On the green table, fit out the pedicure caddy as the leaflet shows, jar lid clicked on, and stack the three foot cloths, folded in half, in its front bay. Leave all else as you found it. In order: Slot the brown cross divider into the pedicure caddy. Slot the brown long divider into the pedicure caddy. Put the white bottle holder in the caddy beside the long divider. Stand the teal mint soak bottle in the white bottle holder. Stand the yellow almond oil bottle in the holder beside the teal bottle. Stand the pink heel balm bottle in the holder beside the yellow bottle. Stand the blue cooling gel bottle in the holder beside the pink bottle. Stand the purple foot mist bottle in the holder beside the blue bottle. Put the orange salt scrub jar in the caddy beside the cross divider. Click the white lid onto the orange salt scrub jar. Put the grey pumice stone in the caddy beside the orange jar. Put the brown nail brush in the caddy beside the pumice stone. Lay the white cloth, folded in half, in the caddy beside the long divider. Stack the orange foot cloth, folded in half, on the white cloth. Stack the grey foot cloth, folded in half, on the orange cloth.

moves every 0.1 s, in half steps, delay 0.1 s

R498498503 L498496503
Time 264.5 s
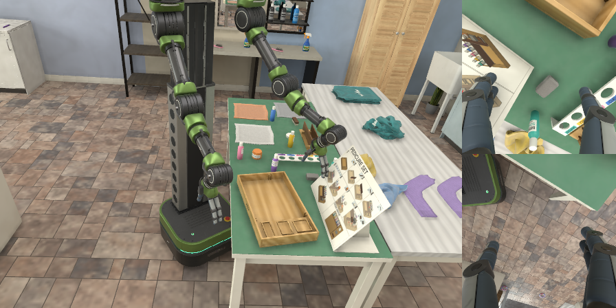C534 R496735493500600500555500417126t500425646i512574647m488574647e471649553 L624735577500600500445500583126t500575645i512426647m488426647e580649624

R498492503e504486493 L498492503e504486493
R498478503e504472493 L498478503e504472493
R498458503e502458497 L498460503e503458495
R497444505e501448498 L496444502e501448498
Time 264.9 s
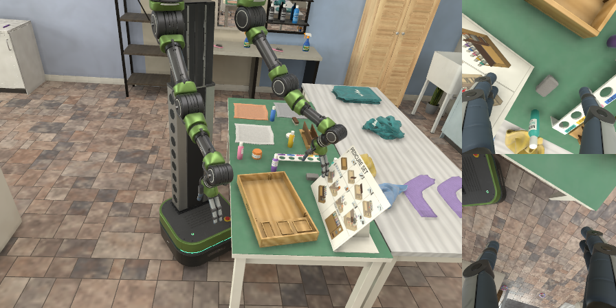C534 R496733493500600500555500417126t500425646i512574647m488574647e471648552 L624733577500600500445500583126t500575645i512426647m488426647e580648624

R497438505e502440497 L495436504e501444498
R497442505e504436493 L495442504e503436495
R498456503e506438490 L497456505e508438491
hold
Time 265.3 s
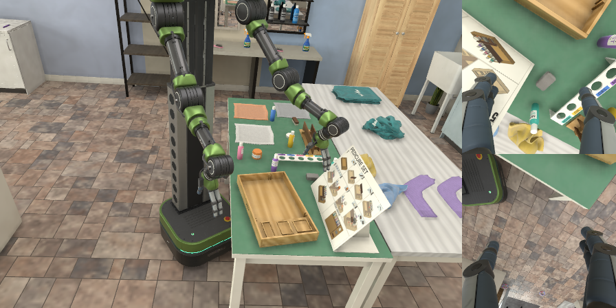C534 R496724493500600500555500417126t500425646i512574647m488574647e471641553 L624724577500600500445500583126t500575645i512426647m488426647e579641625

hold
hold
hold
hold
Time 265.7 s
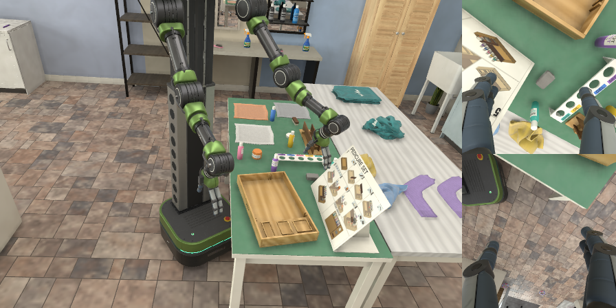C534 R496722493500600500555500417126t500425646i512574647m488574647e471637552 L624722577500600500445500583126t500575645i512426647m488426647e580636624

hold
R493506500497506498500 L488506493494500499500
R486518496492512498500 L476516481487500499500
R476530493489520495500 L464528466479500499500
R471536490487528494500 L453534457473498498500
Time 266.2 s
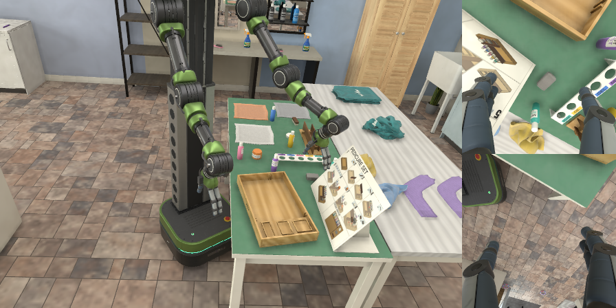C534 R496723493500600499553499415126t500425646i512574647m488574647e470637553 L623723576500600498445502583126t500575645i512426647m488426647e579637624

R462538489487534494500 L444536454466494498500
R458538488487540494500 L436536459461488502500
R451534491489544495500 L440526475459482506500
R449528492489548495500 L450512498460474508500
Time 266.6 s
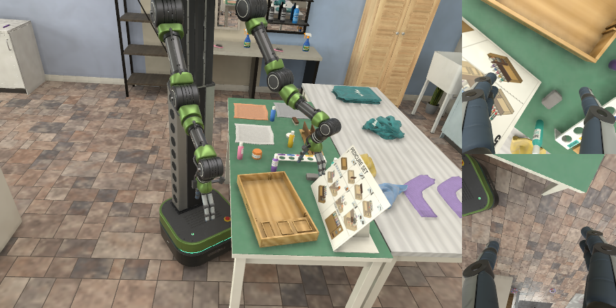C534 R491730490502600492538492408126t500425646i512574647m488574647e466640554 L615729568501598482443516580126t500575645i512426647m488426647e572644629

R445520497492550498500 L469496528466468510500
R443516501494550499500 L485482552472462511500
R442508502497550498500 L498472572480458514500
R441504504498550499500 L509468581486456512500
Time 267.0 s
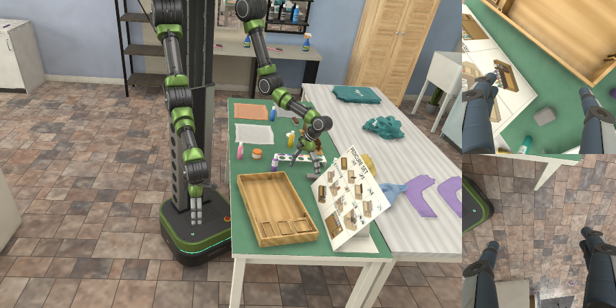C534 R482734489501599486512486402126t500425646i512574647m488574647e460644556 L609730570501593463430527566126t500575645i512426647m488426647e564655642

R439496507501550498500 L517468583490454513500
R440492510503550499500 L521470581494452510500
R438488514505550499500 L523474577496452510500
R435484514505550499500 L525478571498452508500
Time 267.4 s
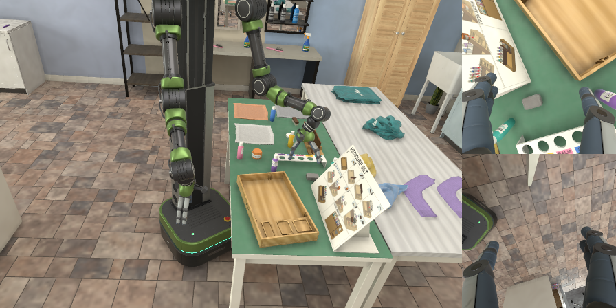C534 R473734490498599487484486402126t500425646i512574647m488574647e454648560 L611725582505590458414526544126t500575645i512426647m488426647e558661655

R433482518507550500500 L526482565499452509500
R434478520507548500500 L526486561499450509500
R433478522507548500500 L527488556499450509500
R434478520504550500500 L526490553500450507500
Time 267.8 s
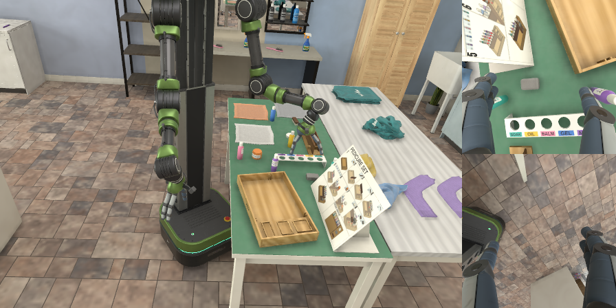C534 R462732492495599491458490410126t500425646i512574647m488574647e448651564 L615722593512591459404521519126t500575645i512426647m488426647e555663662

R433478522504550500500 L524490552502452508500
R435480521503550502500 L525492551502452508500
R435480521502550501500 L526492549501452510500
R437482523502550501500 L525494551501450510500
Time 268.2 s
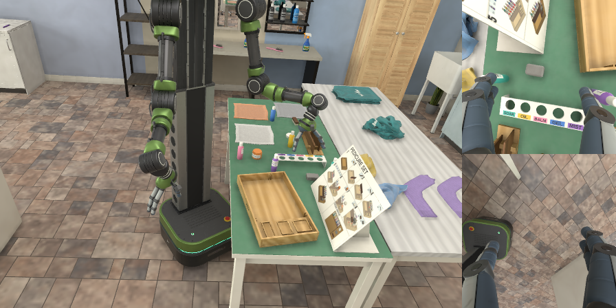C534 R452729495493600496435492425126t500425646i512574647m488574647e442655569 L620720601519591464402517492126t500575645i512426647m488426647e552664666

R437482523502550501500 L525492548501452510500
R438484521502550501500 L525492548501452510500
R439484519500550500500 L524492550501452510500
R440484522500550500500 L524492550503452511500
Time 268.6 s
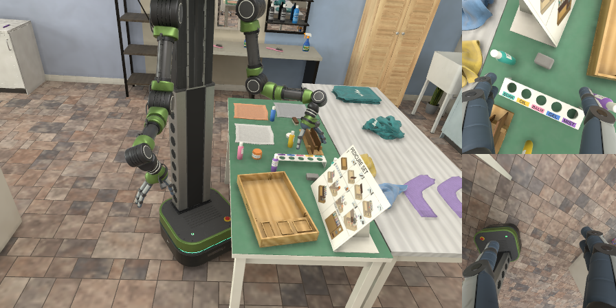C534 R442726498492600499417492445126t500425646i512574647m488574647e438658575 L624720609522593470407511466126t500575645i512426647m488426647e550665668

R442484523500550500500 L522492549503452511500
R442484523500550500500 L522492549503452511500
R443484521500550500500 L522490549500452512500
R444484522498550499500 L523488551500452512500
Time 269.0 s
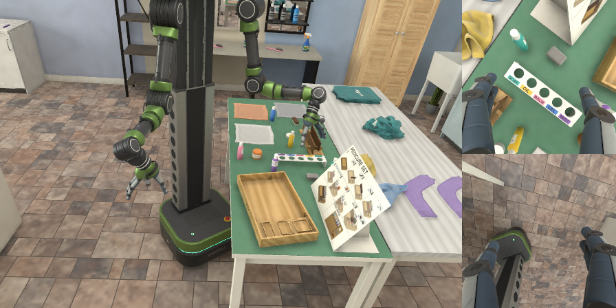C534 R432724501492600501405493471126t500425646i512574647m488574647e435660580 L628718616523595478418507443126t500575645i512426647m488426647e549665670

R444484522497550501500 L522488553500452512500
R445482525497550501500 L521486555502452513500
R445482525500550500500 L519484554503450511500
R445480525500550500500 L519484556501452510500
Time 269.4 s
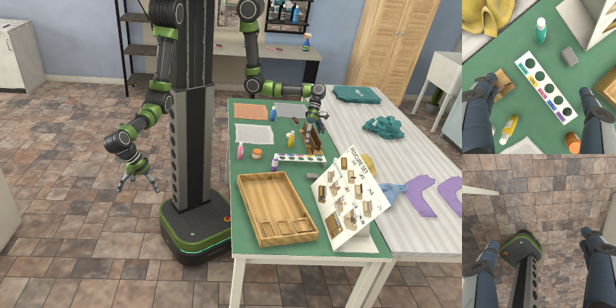C534 R423721505493600503400493498126t500425646i512574647m488574647e433662586 L631717625522596484436502423126t500575645i512426647m488426647e548666672

R444480527498550499500 L519482556501452510500
R443478528498550499500 L518480558500452512500
R442476530498550499500 L517478560500452512500
R442476530500550500500 L517478560501450510500
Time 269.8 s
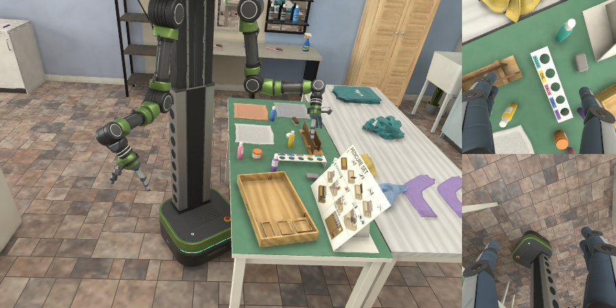C534 R415718509494600504404493526126t500425646i512574647m488574647e432663591 L635714633519598490459499409126t500575645i512426647m488426647e547666673

R442474533500550500500 L516478562501450510500
R442474533500550500500 L516476562501452510500
R441472535498550499500 L514476562501452510500
R442472537497550501500 L514476562501452510500
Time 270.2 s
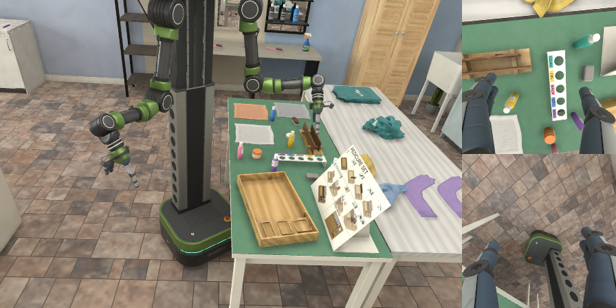C534 R405714513496600505414494551126t500425646i512574647m488574647e432664596 L637711643515599495485497401126t500575645i512426647m488426647e547666675

R442472537497550501500 L512476561501452510500
R444472538497550501500 L511478563499452509500
R444472538498550499500 L511478563499450509500
R444472538498550499500 L509480562499450509500
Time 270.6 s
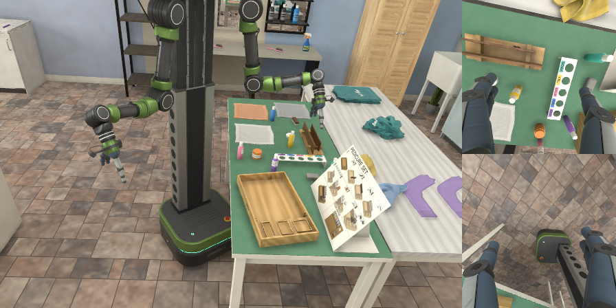C534 R397710518498600505430495571126t500425646i512574647m488574647e432665601 L639707652511599498509497400126t500575645i512426647m488426647e547666676

R446472539497550501500 L508480559499452509500
R447474540497548501500 L508480556500454507500
R451476538497544501500 L508482552500456507500
R454478533497542501500 L508484549500460507500
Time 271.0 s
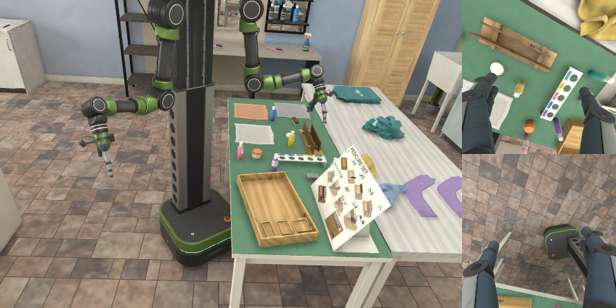C534 R388706525500600504455496589126t500425646i512574647m488574647e433666604 L641704662506600500538498408126t500575645i512426647m488426647e547666677

R458480531497538501500 L506486544500464504500
R463482529497534501500 L505488538500468504500
R468486525497528501500 L504490533498470503500
R473488521496524500500 L504492528498474503500
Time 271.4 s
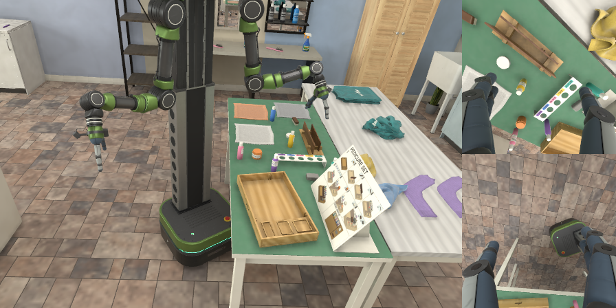C534 R381702530500600502475498597126t500425646i512574647m488574647e434666607 L642702669502600500557499418126t500575645i512426647m488426647e547666677

R478490517497520501500 L502494524499478502500
R482490515497518501500 L502496520499484502500
hold
R492496505
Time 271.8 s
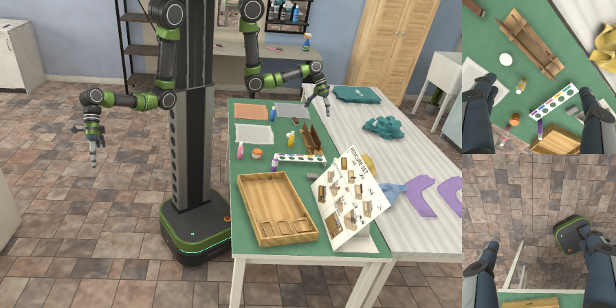C534 R377701533500600500488500599126t500425646i512574647m488574647e434666608 L642701673500600500567499426126t500575645i512426647m488426647e547666678

L500498504500498500500
hold
hold
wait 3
R498500503
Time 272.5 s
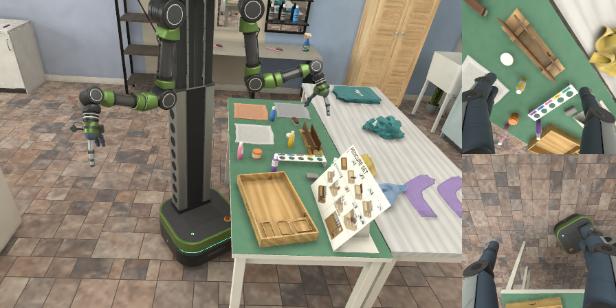C534 R376700533500600500490500600126t500425646i512574647m488574647e434666608 L643700674500600499569499427126t500575645i512426647m488426647e547666678

hold
hold
L498498503
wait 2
L499500502
R499498502 L502502501500502500500t500492500i500509500m500509500
L503508502502508501500t500488500i500512500m500512500
L508514502502516501500t500488500i500511500m500511500
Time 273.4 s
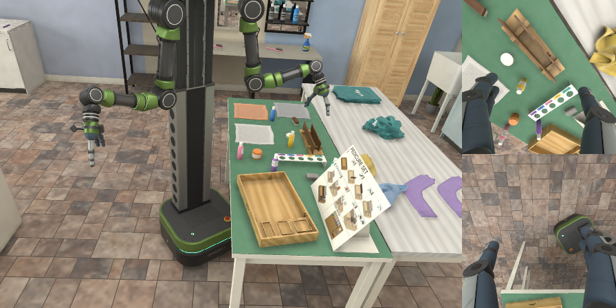C534 R376700533500600500490500600126t500425646i512574647m488574647e434666608 L643701674500600500568500427124t500571646i512431647m488431647e547666678

L511520502503524502500t500489499i500511499m500511499
L514524504503532502500t500489500i500511500m500511500
L515528502503538502500t500489500i500511500m500511500
L518528504503542502500t500488500i500512500m500512500
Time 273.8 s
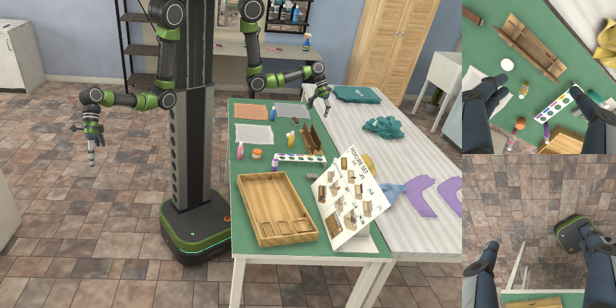C534 R376700533500600500490500600126t500425646i512574647m488574647e434666608 L645704674499600502558502418095t500557646i512445647m488445647e550665678

L517530506505546503500t500488500i500512500m500512500
L517530506505546503500t500489500i500512500m500512500
L517530506504548505500t500488500i500512500m500512500
L517530506502548504500t500488500i500512500m500512500
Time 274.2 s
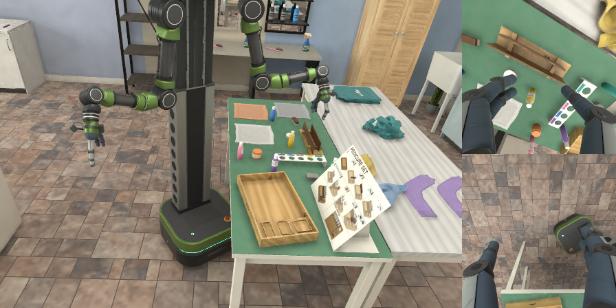C534 R376700533500600500490500600126t500425646i512574647m488574647e434666608 L648709675498600505536505407068t500543646i512458647m488458647e556664679

L516530508502548504500t500488500i500512500m500512500
L516530508503548502500t500488500i500512500m500512500
L516530508502548501500t500495500i500504500m500504500
L515532507502548501500t500491498i500507499m500507499
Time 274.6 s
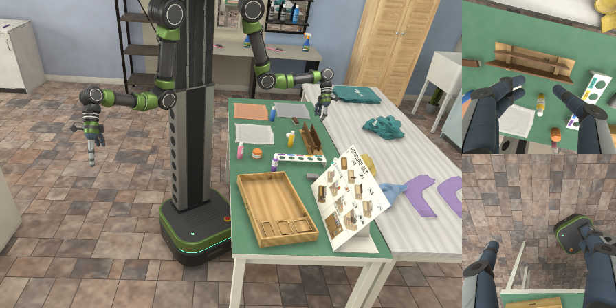C534 R376700533500600500490500600126t500425646i512574647m488574647e434666608 L650714676498600507510507401040t500529646i512472647m488472647e564662680

L517534506502546501500t500496500i500503500m500503500
L515536507502546501500t500493498i500505499m500505499
L516538508500548500500t500484494i500513496m500513496
L515538507500548500500t500498500i500502500m500502500
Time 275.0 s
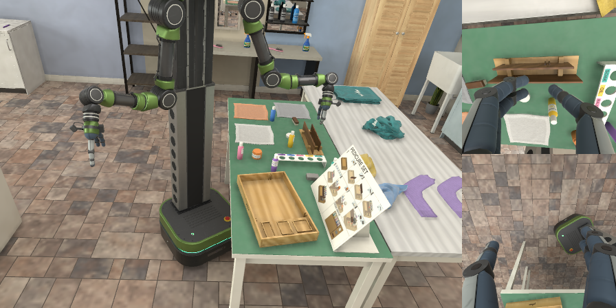C534 R376700533500600500490500600126t500425646i512574647m488574647e434666608 L653720677499600509484508402029t500523645i512476646m488476646e570659680

L515538507501548498500t500491497i500508498m500508498
L513536506501548498500t500508504i500496502m500496502
L510534506501548498500
L509528508500548500500
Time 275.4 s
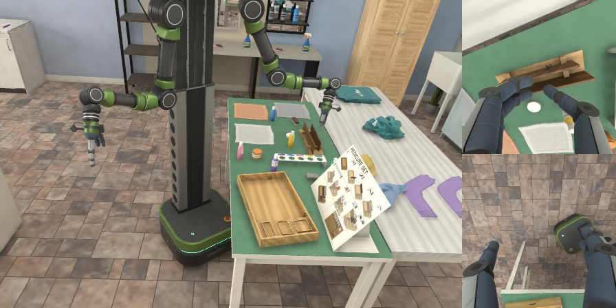C534 R376700533500600500490500600126t500425646i512574647m488574647e434666608 L656726678502600509458509410019t500517644i512482645m488482645e577656681

L509526508499548502500
L509520508499548502500
L506514509498546503500
L504510509498546503500
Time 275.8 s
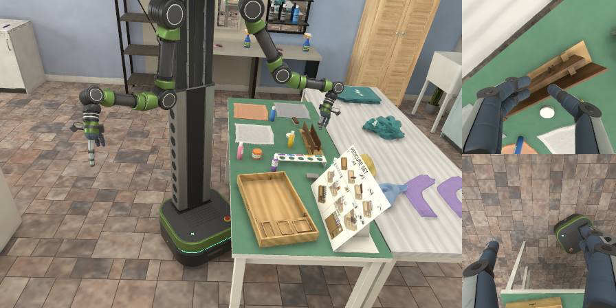C534 R376700533500600500490500600126t500425646i512574647m488574647e434666608 L658731679504600507436508424027t500523646i512479646m488479646e583653681

L504504509497546505500
L503502511499548506500
L501498510498548508500
L500498512498548508500
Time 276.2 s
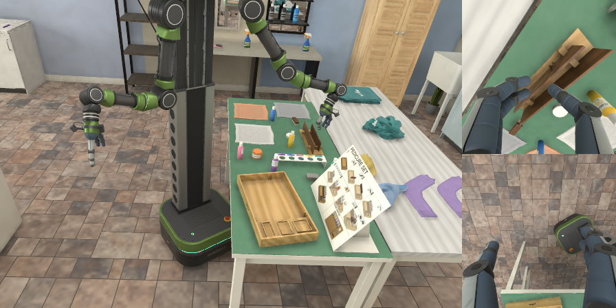C534 R376700533500600500490500600126t500425646i512574647m488574647e434666608 L659732680503600505418505443027t500523646i512479646m488479646e589649681

L495500511496546507500
L494504510497544505500
L491508511497542505500
L489514510497540505500
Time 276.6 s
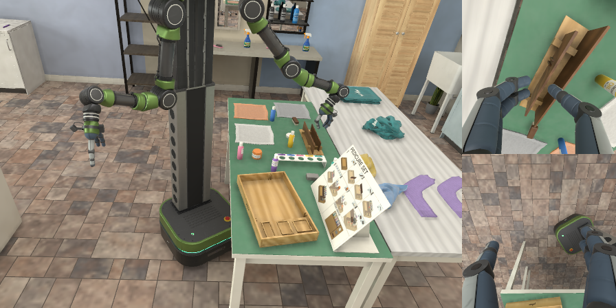C534 R376700533500600500490500600126t500425646i512574647m488574647e434666608 L658732682500600503406501465027t500523646i512479646m488479646e594645681

L488518509498538503500
L486520508497534501500
L484522507497530501500
L487522506498524499500
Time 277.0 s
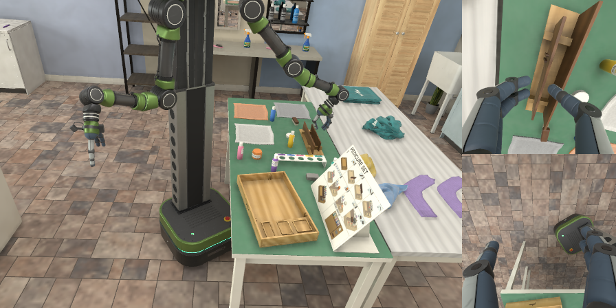C534 R376700533500600500490500600126t500425646i512574647m488574647e434666608 L657735683499600501401499485027t500523646i512479646m488479646e597642680

L488520504498522499500
L489518503498518499500
L489516503498514499500
L492512502
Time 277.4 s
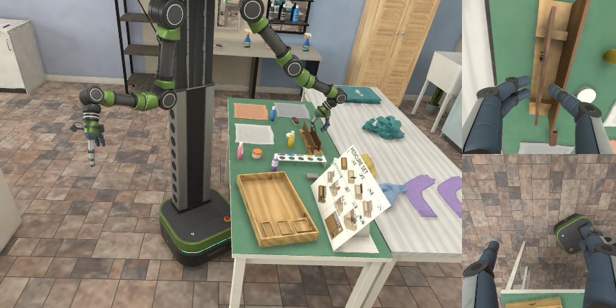C534 R376700533500600500490500600126t500425646i512574647m488574647e434666608 L655739684499600500400499497027t500523646i512479646m488479646e597642680

hold
L497502501500502500500
hold
hold
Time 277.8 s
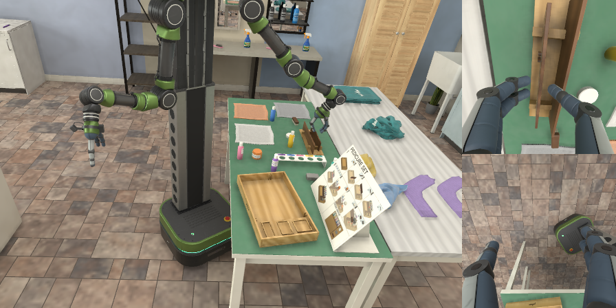C534 R376700533500600500490500600126t500425646i512574647m488574647e434666608 L655740684500600500400500500027t500523646i512479646m488479646e597642680

hold
L496498502t500495499i500503500m500503500
L495500504499500497500t500494499i500504500m500504500
Lt500495500
L492500505499498497500t500499500i500500501m500500501
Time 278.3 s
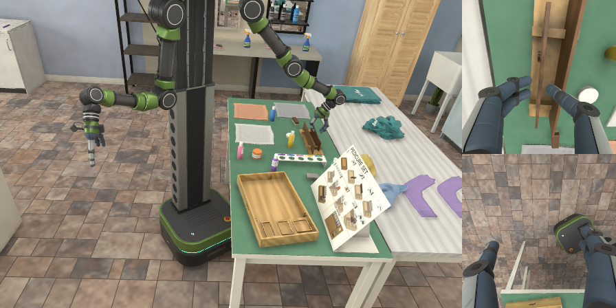C534 R376700533500600500490500600126t500425646i512574647m488574647e434666608 L654740684500600500400500500021t500519645i512481646m488481646e597642680

Lt500494498i500505499m500505499
L496500502t500499500i500502500m500502500
Lt500495498i500505498m500505498
R499500502 Lt500502501i500499500m500499500
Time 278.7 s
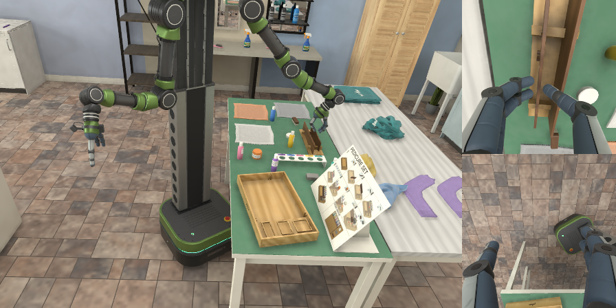C534 R376700533500600500490500600126t500425646i512574647m488574647e434666608 L654740684501600500400501499014t500515644i512484646m488484646e595644680

Li500500501m500500501
Li500499501m500499501
R497506501 L497502501e503504499
R497518501e500518500 L497514501e503516499
R497534501e500534500 L497532501e503532499
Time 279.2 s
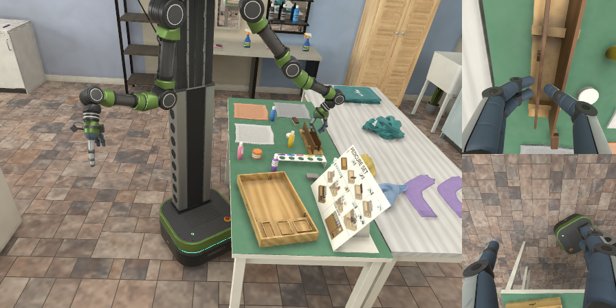C534 R376700533500600500490500600126t500425646i512574647m488574647e435666608 L654741684501600500400501499016t500517645i512484647m488484647e595644680

R499544502e500546500 L499542502e501544498
R499542502e500544500 L499540502e501544498
Re500530500 L499526502e500530500
Le501514498
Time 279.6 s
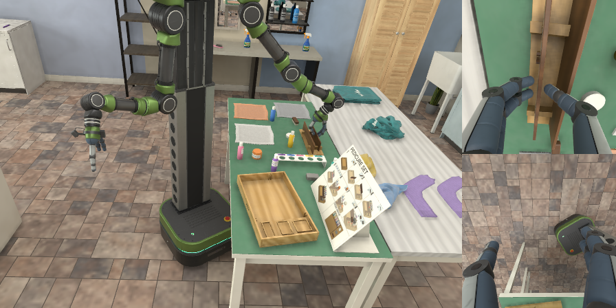C534 R376707533500600500490500600126t500425646i512574647m488574647e435672608 L654747684501600500400501499016t500517645i512484647m488484647e595650680

hold
L497500501
hold
R497502501
hold
Lt500496500i500505500m500505500
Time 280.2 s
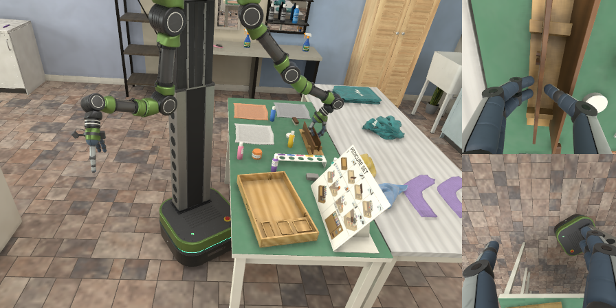C534 R376708533500600500490500600126t500425646i512574647m488574647e435674608 L654748684501600500400501499016t500517645i512484647m488484647e595651680

hold
Lt500496500i500505500m500505500
Lt500496500i500505500m500505500
Lt500496500i500505500m500505500
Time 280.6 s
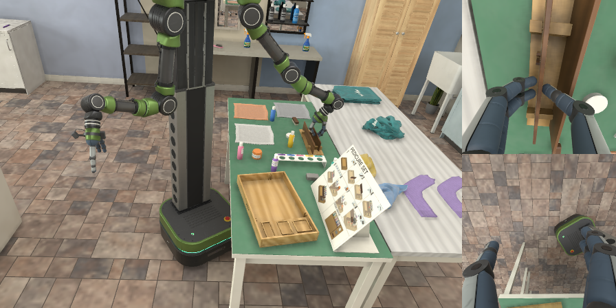C534 R376708533500600500490500600126t500425646i512574647m488574647e435674608 L654748684501600500400501499007t500513645i512489647m488489647e595651680

Lt500496500i500505500m500505500
Lt500499500i500501500m500501500
Lt500491495i500507496m500507496
Lt500480489i500515492m500515492
Lt500473483i500522488m500522488
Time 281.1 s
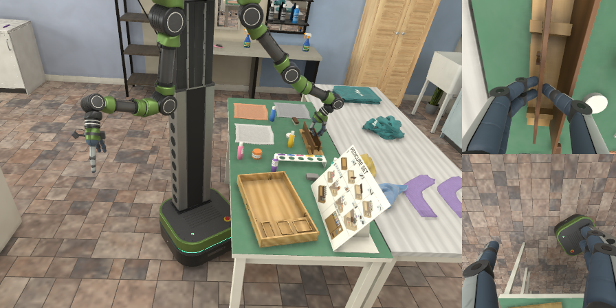C534 R376708533500600500490500600126t500425646i512574647m488574647e435674608 L654748684501600500400501499003t500511645i512491647m488491647e595651680

hold
Lt500475485
Lt500476486
hold
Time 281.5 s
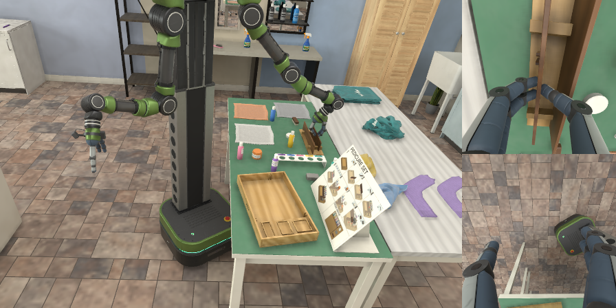C534 R376708533500600500490500600126t500425646i512574647m488574647e435674608 L654748684501600500400501499000t500509644i512492646m488492646e595651680

hold
hold
hold
L496496500
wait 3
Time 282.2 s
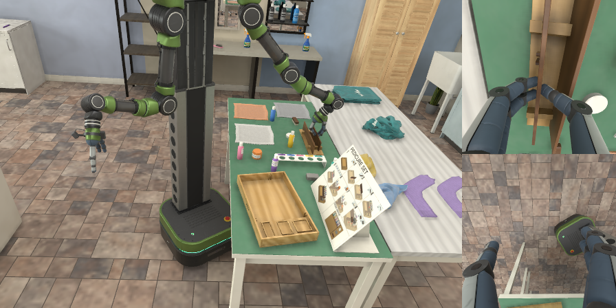C534 R376708533500600500490500600126t500425646i512574647m488574647e435674608 L654748684501600500400501499000t500509644i512492646m488492646e595652680

hold
R497496501 L497494501
R497484501e500486500 L497482501e503484499
R497466501e500468500 L497464501e503466499
R497454501e502452501 L497450501e504448500
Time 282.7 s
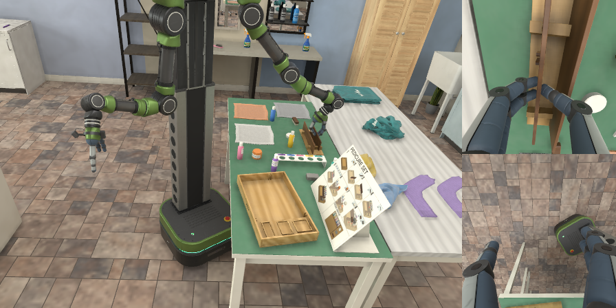C534 R376706533500600500490500600126t500425646i512574647m488574647e434674608 L654747684501600500400501499000t500509644i512492646m488492646e594652680

R497454501e502452501 L497450501e504448500
R496468502e502464501 L497464501e504460500
Le503478499
R499494502
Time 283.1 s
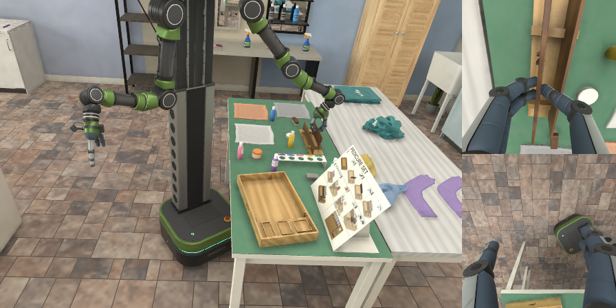C534 R376700533500600500490500600126t500425646i512574647m488574647e434666608 L654740684501600500400501499000t500509644i512492646m488492646e594644680

hold
L499496502
hold
hold
L504490498500498500500
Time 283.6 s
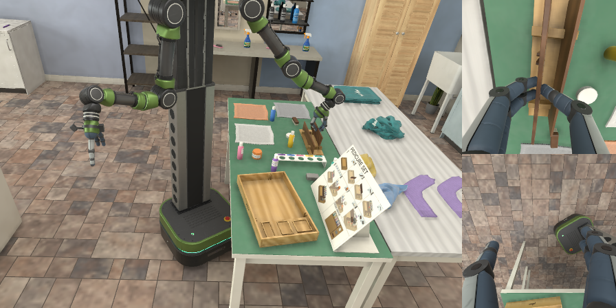C534 R376699533500600500490500600126t500425646i512574647m488574647e435665608 L654740684501600500400501499000t500509644i512492646m488492646e595643680

L511480490501494498500
L523468481500488496500
L530460474500484493500
L534456464501478491500
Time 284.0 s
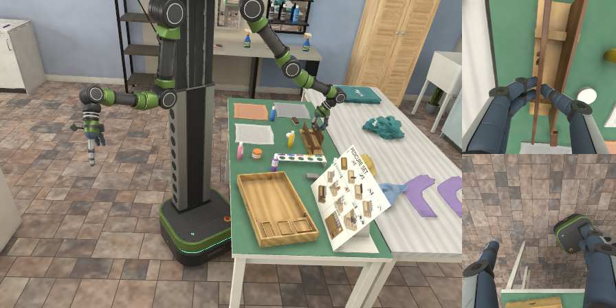C534 R376699533500600500490500600126t500425646i512574647m488574647e435665608 L655737683501600500400502497000t500509644i512492646m488492646e595643679

L533456457503472488500
L527460451504468486500t500477487i500522488m500522488
L519464446505464484500
L511468443504462486500
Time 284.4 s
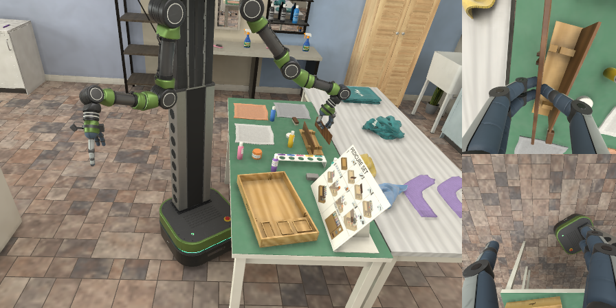C534 R376699533500600500490500600126t500425646i512574647m488574647e435665608 L661731676507600502402507483000t500509644i512492646m488492646e593645677

L500470442503460488500
L493468442502460489500
L484466441502458492500
L477462442501458494500
